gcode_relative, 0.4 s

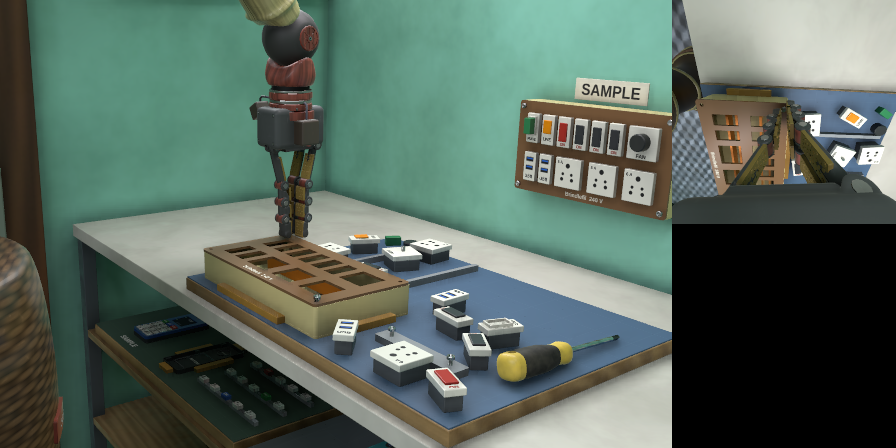R 517 310 84, 1 1 -100, 88 48 1, 8. Camera 304 -818 380, 24 94 -25, 97 -24 2

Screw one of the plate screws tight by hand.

G91 G1 X-6.1 Y0.6 Z-0.2 A0.1 B0.4 C-50.8 S15.1
